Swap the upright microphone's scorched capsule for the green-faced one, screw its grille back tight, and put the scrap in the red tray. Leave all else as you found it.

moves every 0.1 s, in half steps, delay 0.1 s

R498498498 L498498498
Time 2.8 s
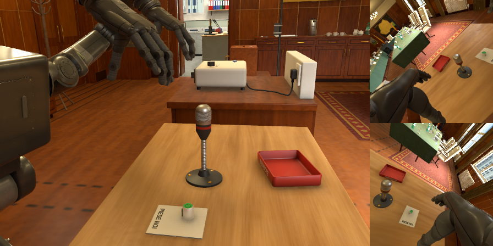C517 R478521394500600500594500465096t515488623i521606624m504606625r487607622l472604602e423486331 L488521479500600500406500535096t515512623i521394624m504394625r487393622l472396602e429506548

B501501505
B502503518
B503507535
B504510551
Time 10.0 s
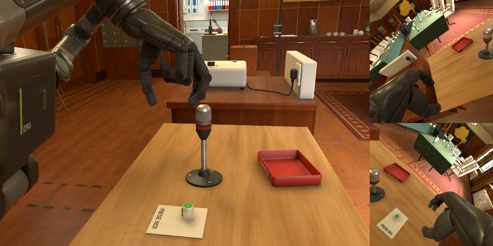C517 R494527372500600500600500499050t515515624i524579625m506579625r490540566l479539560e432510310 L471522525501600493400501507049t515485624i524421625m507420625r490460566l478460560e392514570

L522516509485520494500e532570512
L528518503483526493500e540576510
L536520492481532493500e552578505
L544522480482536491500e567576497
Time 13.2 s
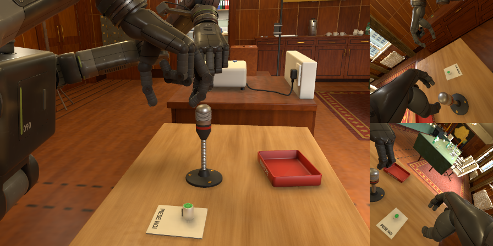C517 R494527372500600500600500499050t515515624i524579625m506579625r490540566l479539560e432509310 L510534432500600500496500600038t515478624i523425625m506425625r490460566l479460559e472519513

L496560503500530500500t500489498i500507499m500507499r500500497l500500498
L496562503500532500500t499507501i501499500m500499501r500500501l500500501
L497556501500530500500
L497546501500524500500i500497501
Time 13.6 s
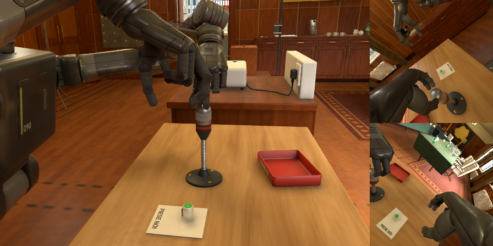C517 R494527372500600500600500499050t515515624i524579625m506579625r490540566l479539560e432509310 L510546432500600500516500599036t515478624i524427625m506427625r490460565l479461559e474527512

L497536501500520500500t500501500i500502500m500503500
L499518502i500504500m500505500
Li500505500m500505500
L496498503t501500500i500504500m500505500
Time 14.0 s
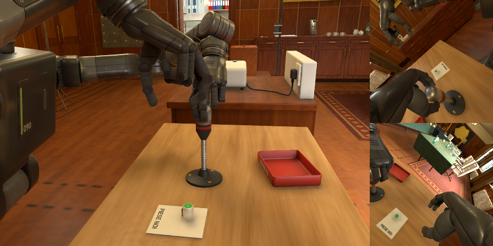C517 R494527372500600500600500499050t515515624i524579625m506579625r490540566l479539560e432509310 L510552432500600500525500597035t515480624i524430625m506430625r490460566l479461560e474530510

L496498503i499500500m500502500
Lt501483497i499507499m500507498r500500499l500500499
L498498504500498500500t503466490i498515496m500514494r500500497l501500497
L498498504500492500500t505456481i498521492m499520490e498494508
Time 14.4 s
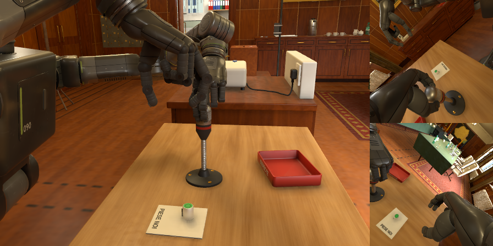C517 R494527372500600500600500498050t515515624i524579625m506579625r490540566l479539560e432509310 L510552432500600500525500597030t515477624i524432625m506432625r490460565l479461559e474530511

L497498501500480500500i497521492m499521490r500500497l501500497e495494518
L497498501500444500500t506456481i497523492m499523490r500500497
L497498501500408500500r500500497l500500498
L499498502498392499500t510459482i496521493m500521491r500500497l500500498
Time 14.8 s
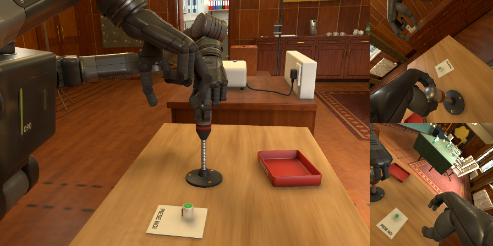C517 R494527372500600500600500499050t515515624i524579625m506579625r490540566l479539560e432509310 L509552432500600501490499600027t508476623i526434625m505433625r490460561l479461555e472529518

L499498502498390499500t513464487i495517495m500518493l500499498e481460540
L499498502498392499500t514472491i496513496m500514495r500499497l500499498
L497498501500392500500t511480495i497510498m500511497l500499498e500466491
L496498500500388500500t508481495i498510497m500509497r500499498l500499498
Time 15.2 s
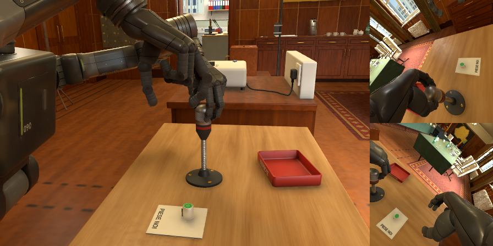C517 R494527372500600500600500499050t515515624i524579625m506579625r490540566l479539560e432509310 L510552432500600500425500567029t515477624i525431626m506433625r490459558l478459553e470521522

L495498497500384500500t505483496i498510497r500499499
L495498497500384500500t504480495i498512496l500499499e518456419
L496498495500384500500t504472491i497516495m500513495r499499499e516458409
L496500495500382500500t505464487i497520494m500517493r499499499e505432396
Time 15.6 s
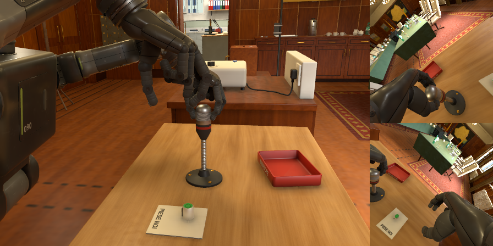C517 R494527372500600500600500499050t515515624i524579625m506579625r490540566l479539560e432509310 L510552432500600500400500494029t515477624i524432625m505434625r490458556l478458551e473513509

Re500500500 L496500495502380501500t506459483i497522493m500519492r500498499e489408388
L497498496502380501500t507459482i497522492m500519491e475402381
L497498496502380501500t508460483r500499500e469426382
L499498497500380500500t507463485i496521493m501518492
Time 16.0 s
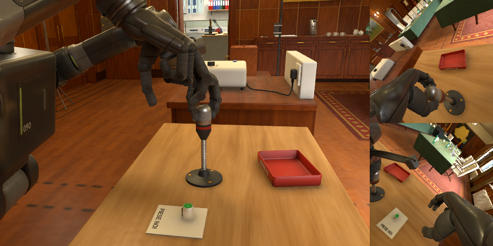C517 R494527372500600500600500498050t515515624i524579625m506579625r490540566l479539560e432509310 L509552432500600500436500423028t514476624i525432625m504434625r490457556l478458551e469497487

L498498499500380500500t507465487i496519494m502517493e491508401
L498498499499410502500t506469490i496517495m502515494e490506425
L499498497500452500500t506473492i496515496m501513495
Lt506477493i497513496m500511495
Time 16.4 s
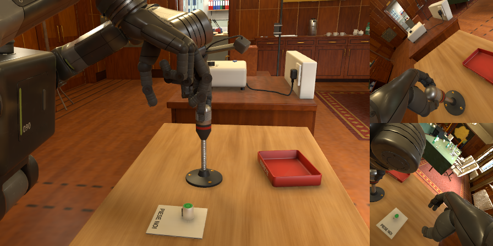C517 R494527372500600500600500498050t515515624i524579625m506579625r490540566l479539560e432509310 L509552432501600501492501400029t514476624i524431626m506433625r490457556l478458551e467497473

Lt506480495i498512497m500510496
L500498500i498513496m500511496
Lt504483496i498511497m500509497
Lt501495499i499503499m500503499
Lt500500499i500499500m500499500
Lt500501500i500498500m501498500
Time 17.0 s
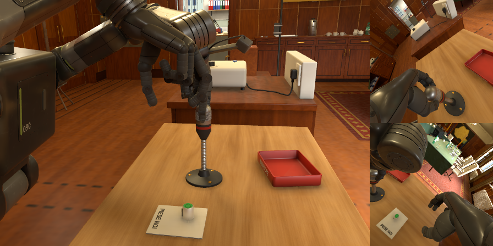C517 R494527372500600500600500499050t515515624i524579625m506579625r490540566l479539560e432509310 L510552432501600501492501400031t513478624i524430626m505432625r490457556l478458551e467497473

L498500499499512502500t501501500i500498500m501498500
L497500501498552504500t501502500i500498500m500498500e512508542
L496498500499594502500t501503500i500496500m500497500r500501502l500501501e516506574
L496496503499616502500t501502500i500498500m501497499r500502503l501502503
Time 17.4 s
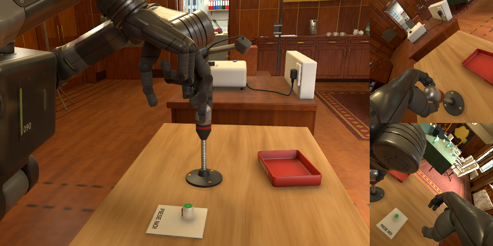C517 R494527372500600500600500498050t515515624i524579625m506579625r490540566l479539560e432509310 L510552432500600500471500404037t514480624i524428626m505428626r490457556l478458551e469497480

L496496503500622500500r500502507l501502506
L496496503500622500500t501499501m501500500r500500504e493490605
L496498500500620500500r500500503
L497498501500618500500t500499500r500500502l500500502
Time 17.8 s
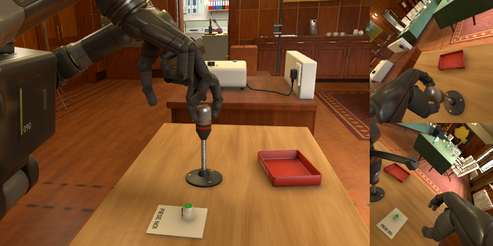C517 R494527372500600500600500499050t515515624i524579625m506579625r490540566l479539560e432509310 L510552432500600500409500458040t515481624i524426626m506426625r490458562l479460557e468496501

L497500501499618502500e494540603
L498500504499616502500r500500502l500500502
L498500504497612501500e493548578
L498498504497606501500r500501501
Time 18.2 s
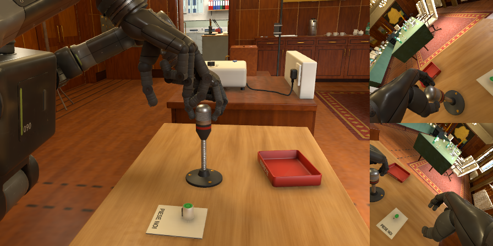C517 R494527372500600500600500499050t515515624i524579625m506579625r490540566l479539560e432509310 L510552432500600501407499537039t515480624i524426626m507426625r490459564l478461559e466505520

L499498502498600499500r500501501
L500500500500600500500
L500500500500600500500e526590489
L497498501499604502500e534606461
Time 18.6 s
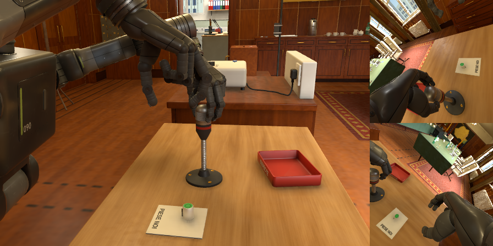C517 R494527372500600500600500499050t515515624i524579625m506579625r490540566l479539560e432509310 L510551432500600501453499588039t515480624i524426626m507426625r490460565l478460559e469517523

L498500504499610502500
L499498502500606500500i500504500m500504500
L497500501498568499500i500506500m500505500
Li500506500m500505500
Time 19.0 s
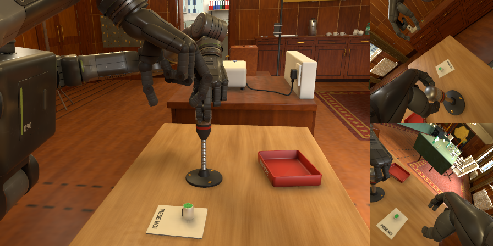C517 R494527372500600500600500499050t515515624i524579625m506579625r490540566l479539560e432509310 L510552432500600500522500598037t515480624i524428626m507429625r490460566l478460559e474528512

L499498502t500499500i500501500m500501500
L498498504501498498500t501485497i499506498m499506497r500500499l501500499
L499498502501492498500t503468490i498515495m499514494r500500497l501500498
L499498502500476500500t505456482i497523492m499521491l501500497
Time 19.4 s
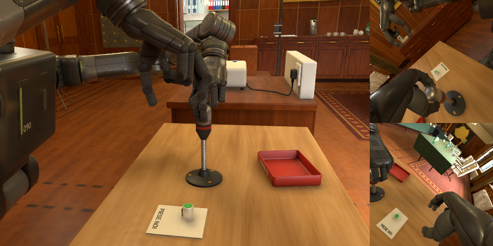C517 R494527372500600500600500499050t515515624i524579625m506579625r490540566l479539560e432509310 L510552432500600500526500597031t515478624i524432625m506432625r490460565l479460559e474528512

L499496502500440500500r500500497
L499496502500406500500t505457481i497523492m499521491r500500497l500500498
L499498502500390500500r500500497l500500498
L497498501498390499500t505459483i497522493m500519492r500500497l500500498
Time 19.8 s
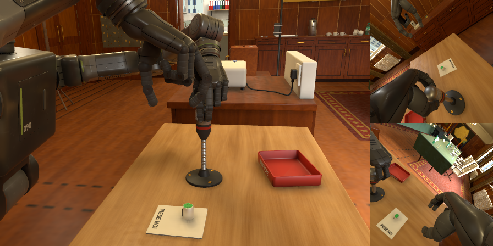C517 R494527372500600500600500499050t515515624i524579625m506579625r490540566l479539560e431509309 L510552432500600501480499598028t515477624i524433625m505434624r490460561l479460556e470526521

L497498501500392500500t504462485i497520493m501517493r500499497l500499498
L497498501500394500500t503466487i497517494m501515494l500499498
L497498501500390500500t503471491i497515496m501513495r500499498l500499498
L497498501500384500500t503475493i498512497m500511496l500499498
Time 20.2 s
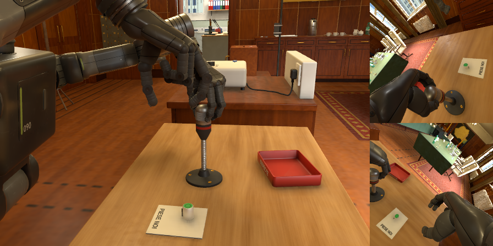C517 R494527372500600500600500498050t515515624i524579625m506579625r490540566l479539560e432509310 L510552432500600500419500559029t514477624i524433625m506433625r490459558l478459553e470517520

L498498499500380500500t503478494m500510497r499499499
L498498499500380500500t503479495i498511497r499499499
L496498498500382500500t504476493i498512496m500511496e508448394
Re500500500 L496500498502380501500t505470491i498514496m500513495r500499499e490418386
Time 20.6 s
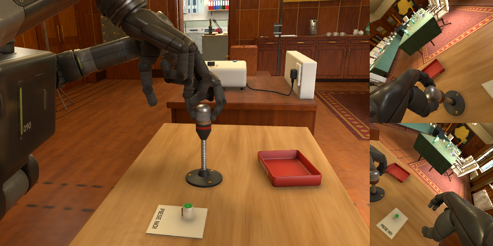C517 R494527372500600500600500499050t515515624i524579625m506579625r490540566l479539560e432509310 L510552432500600499402500482030t513478624i524433625m506433625r490458556l478458551e473509504

L496498500502380501500t506467489i498516495m500515494e473402380
L496498500502380501500t507463486i498518494m500518493e473432380
L498498499500380500500
L498498499499382502500t507467488i497517494m499516493e494512400
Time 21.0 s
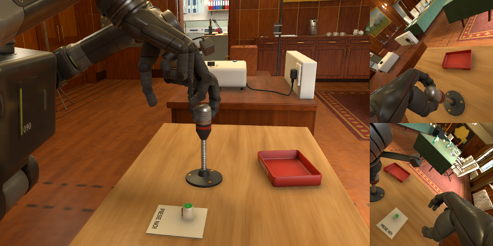C517 R494527372500600500600500499050t515515624i524579625m506579625r490540566l479539560e432509310 L510552432501600500446500416029t512477624i524433625m507432625r490457556l478458551e468496482

L498498499499414502500t504485497i498508498m499508497e492508426
L496498498499456502500t501500500i500499500m500501500
L496498498t501502500i500499500m501500500
L496498498499498502500t501502500i500499500m500499500
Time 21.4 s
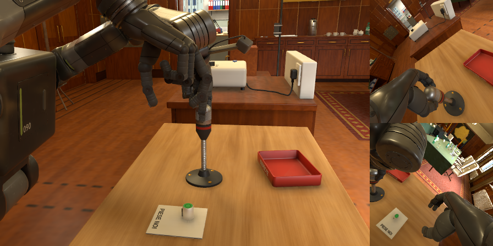C517 R494527372500600500600500498050t515515624i524579625m506579625r490540566l479539560e432509310 L510552432501600500492500400032t511478624i524431625m506430626r490457556l478458551e467497473

Lt501502500i500499500
Lt500504500i500497500m500498499
Lt500503500i500497500m500498499
L496500503499514502500m500498499
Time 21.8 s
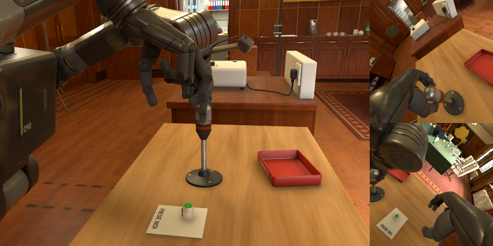C517 R494527372500600500600500499050t515515624i524579625m506579625r490540566l479539560e432509310 L510552432500600500493500400038t512481624i524428626m506427625r490457556l478458551e467497473

L496500503499556502500e510504546
L498498504500596500500
L498496504498616499500t501499500r500501502l500501501
L498494504498620499500t502499500r500500503
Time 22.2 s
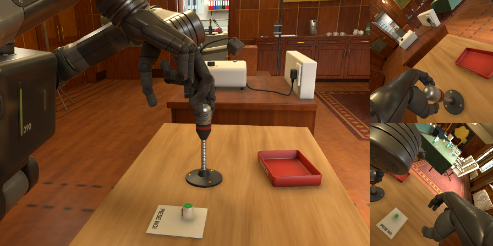C517 R494527372500600500600500499050t515515624i524579625m506579625r490540566l479539560e432509310 L510552432500600500451500413040t512482624i524427626m506426625r490457556l478459551e469496485

L497496501500620500500m500500501r500501503l501502505
L497498501500620500500r500502507l500500504
L497500501500620500500t501499500l500501503e493524609
L496500503500620500500i499499500l500500502
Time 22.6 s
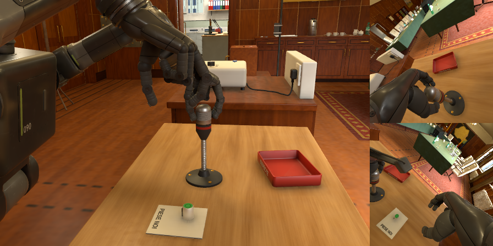C517 R494527372500600500600500499050t515515624i524579625m506579625r490540566l479539560e432509310 L510552432500600500402500478040t514481624i524427626m506426626r490460562l478460556e468498507

L496498503500616500500r500500502e489542594
L498498504500610500500r500500502l501500502
L499498502497604501500
L499500502497598501500l500500502
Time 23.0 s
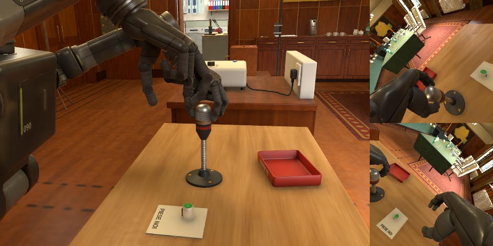C517 R494527372500600500600500499050t515515624i524579625m506579625r490540566l479539560e431509310 L509552432500600501416500555039t514481624i523426626m506426626r490460566l479461558e466507522

L501500503499598502500l500500501
L501498503500598500500e523582490
L500498500500602500500e534600461
L497500501500610500500
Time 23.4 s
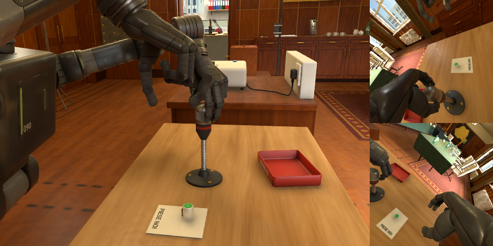C517 R494527372500600500600500498050t515515624i524579625m506579625r490540566l479539560e432509310 L510551432500600500469500595039t514481624i523426626m506426626r490460566l478461559e470523521

L497500501500606500500t501497501i500504500m500504500
L497496501498570499500t501496501i500506500m500506500
Lt501495500m500506500
Lt500498499i500501499m500501499
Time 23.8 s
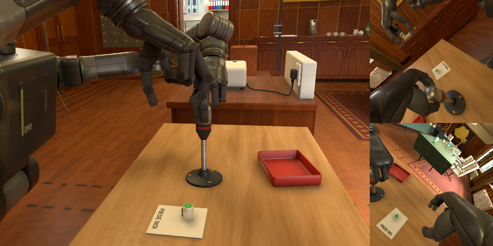C517 R494527372500600500600500499050t515515624i524579625m506579625r490540566l479539560e432509310 L510552432500600500526500596034t516480625i523430626m506431626r490460566l478461559e474528511

L498498504500498500500t501480495i499509498m500508497r500499498l501500499
L499498502500492500500t503464487i498517495m499516493r500500497l501500497
L497498501500476500500t505455480i498523492m499521490r500500497
L497498501501440498500m499520491r500500497l500500498
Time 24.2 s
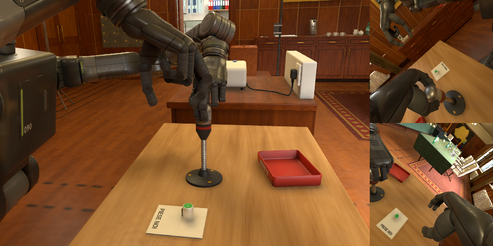C517 R494527372500600500600500499050t515515624i524579625m506579625r490540566l479539560e432509310 L510552432500600500523500597029t516477624i524432625m506433625r490460564l479460557e474528513

L497498501501406498500t505456480i497523492m499520491r500500497l500500498
L497498501500392500500r500500497l500499498
L497498501498392499500t505461484i496520494m500518493r500500497l501499498
L498498499498392499500t504465487i497517495m501515494r500499497l500499498
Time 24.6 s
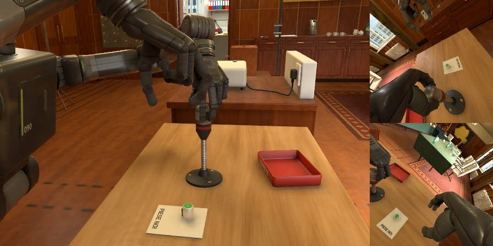C517 R494527372500600500600500499050t515515624i524579625m506579625r490540566l479539560e432509310 L510552432500600501462499593028t515476624i524432625m504433624r490460560l479460554e470523523

L498498499500392500500t504470490i498515496m501513496l500499498
L498498499499388502500t503474492i498513496m501511496r500499498l500500498
L498498499500384500500t503477494i498511497m500510497r500499498l500499498
L498498499500380500500t504479494m500509496
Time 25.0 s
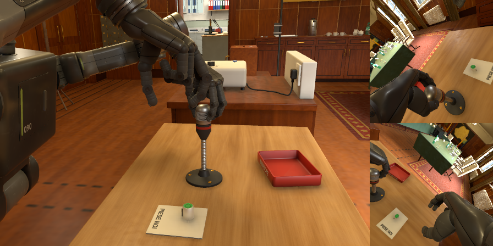C517 R494527372500600500600500499050t515515624i524579625m506579625r490540566l479539560e432509310 L510552432500600500409500542029t514477624i524432625m506432625r490459558l479459552e470515517

L498498499500380500500t504478494r499499499
L496498498500380500500t505473492i498513497m500512496r499499499e508450394
Re498498499 L496498498502380501500t506464487i498517495m500516494e490418386
L496498498502382501500t507460484i497519493m500518493r500499500e474404378
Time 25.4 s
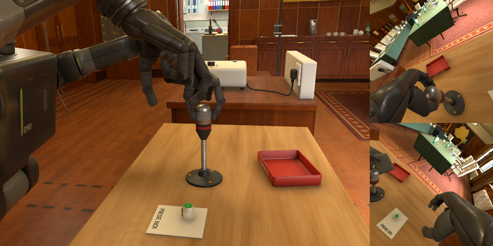C517 R494527372500600500600500499050t515515624i524579625m506579625r490540566l479539560e431508310 L510552432500600499407500462029t513477624i524432625m506432625r490458556l478458551e472504498

L498498499502380501500t508462485r500499500e473434380
L500496500500380500500i497519494
L498498499500382500500t508466488i498517495m499516494e493512401
L498498499499414502500t503484496i499508498m500508497e490504425
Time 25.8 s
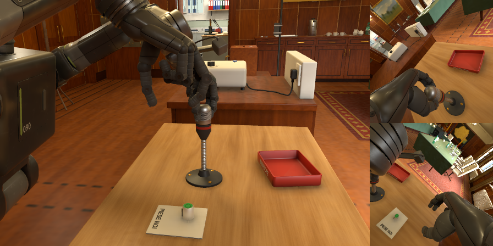C517 R494527372500600500600500498050t515515624i524579625m506579625r490540566l479539560e432509310 L510552432501600500464500407029t513476624i524432625m506432625r490457556l478458551e468497477

L498498499499458502500t500501500i499500500m501500500
L498498499499486502500i500499500m500499500
Lt501502500i500499500m500499500
Lt501502500i500498500m500499500
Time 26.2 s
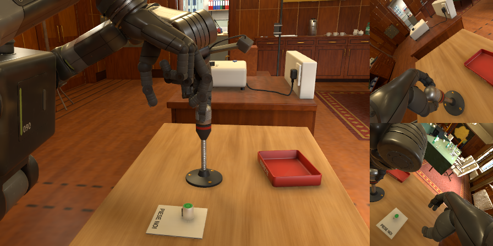C517 R494527372500600500600500498050t515515624i524579625m506579625r490540566l479539560e432509310 L510552432500600500493500400033t512478624i524430626m506429625r490457556l478458551e467497473

Lt501504500i500497500m500498500
Li500496500m500497500
Lt500502500i500498500m500498499
Li500500499
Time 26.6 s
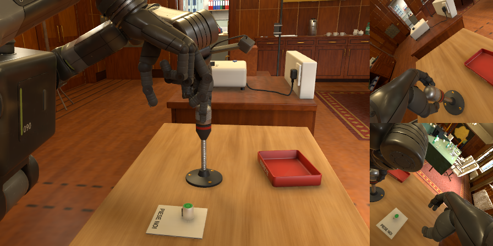C517 R494527372500600500600500498050t515515624i524579625m506579625r490540566l479539560e432509310 L510552432500600500493500400041t513482624i524426626m506426625r490457556l478458551e467497472

L497498505t501500500i500501500r500502503l500502504
Lt501499500r500501503l500501503
L497498505t502499500r500502506l501502505
Lt501499500m500500501r500501505l500500503
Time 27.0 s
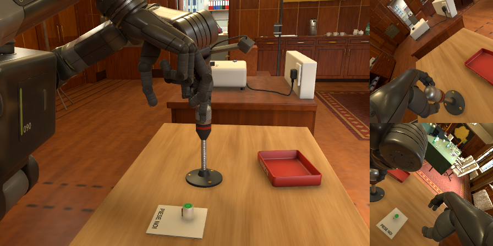C517 R494527372500600500600500498050t515515624i524579625m506579625r490540566l479539560e432509310 L510552432500600500493500400040t514481624i524427626m506426625r490459560l478460555e467497473

Lt501499500i500499500r500500504l500500503
Lr500500502l500500502
L496498503500514500500r500500502
L496498503500556500500r500500502l501500501e512508547
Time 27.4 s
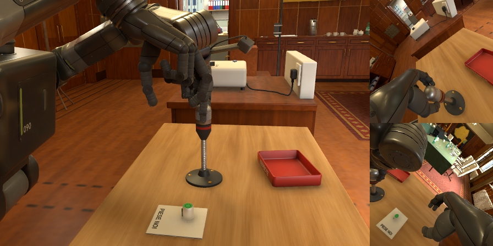C517 R494527372500600500600500499050t515515624i524579625m506579625r490540566l479539560e432509310 L510552432500600500490500400040t515481624i524426626m506426626r490459564l478460558e467496474

L498498504500596500500r500500502l501500501
L498498504498616499500
L499494502498620499500l500501501
L497496501500620500500
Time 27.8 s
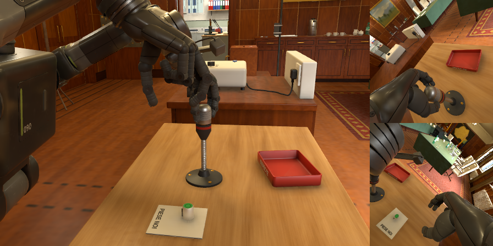C517 R494527372500600500600500499050t515515624i524579625m506579625r490540566l479539560e432509310 L510552432500600500426500432040t515481624i524426626m506426626r490459566l479460559e468496491

L497498501500622500500e494510607
L497500501500620500500
L496498503500618500500
L498498504500616500500e491548595
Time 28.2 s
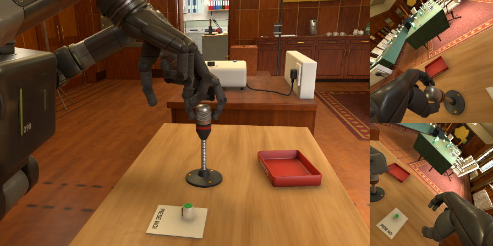C517 R494527372500600500600500499050t515515624i524579625m506579625r490540566l479539560e432509310 L509552432500600501400500509040t515481624i524426626m506426626r490460566l478461559e467500512

L498498504497610501500
L499498502497604501500
L499500502499600502500e501552537
L499500502500598500500
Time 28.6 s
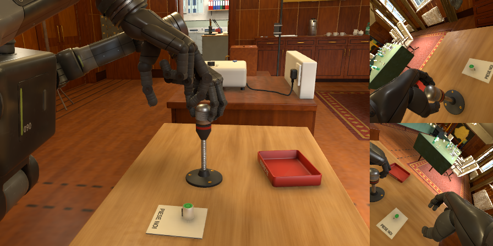C517 R494527372500600500600500499050t515515624i524579625m506579625r490540566l479539560e431509310 L509552432500600501432499574040t515481624i524426626m506426626r490460566l478461559e466510524

L500498500500600500500e523584490
L500498500500602500500e536608462
L499500502499610502500
L498500504499606502500t500497500i500504500m500504500
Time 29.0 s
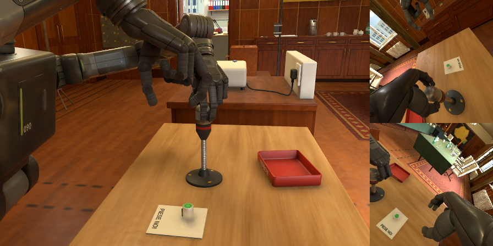C517 R494527372500600500600500498050t515515624i524579625m506579625r490540566l479539560e432509310 L510552432499600501496499600040t515481624i524426626m506426626r490460566l478461559e472527518

L497496501498570499500t500495500i500506500m500506500
Lm500506500
Lt500501500i500501500m500503500
L498498504500496500500t501482496i499509498m500508497r500500498l501500499
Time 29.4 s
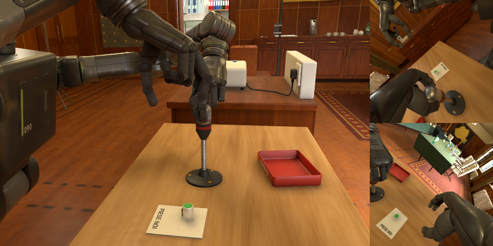C517 R494527372500600500600500498050t515515624i524579625m506579625r490540566l479539560e432509310 L510551432500600500527500596033t515479625i524430626m506430626r490460566l478461559e474528511

L498498504500492500500t504465488i498517495m499516493r500500497l501500497
L498498504500478500500t504461485i497519494m499518492r500500497
L496498503501440498500r500500497l501500497
L496498503501404498500t505461484i497521493m500520492r500500497
